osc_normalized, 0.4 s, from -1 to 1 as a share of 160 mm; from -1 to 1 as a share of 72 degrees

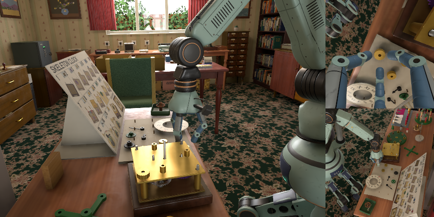R 346 218 49, 0 1 -100, 93 36 0, 35, tips 0 -25 147, 22 13 147, -22 13 146. Base. Camera 200 816 360, 32 -89 -33, -94 -33 -2

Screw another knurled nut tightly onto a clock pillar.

[0.000, 0.001, -0.124, 0.000, 0.000, 0.000, 0.50, 0.000, 0.000, 0.000, 0.000, 0.000, 0.000, 0.000, 0.000, 0.000, 0.000, 0.000, 0.000]
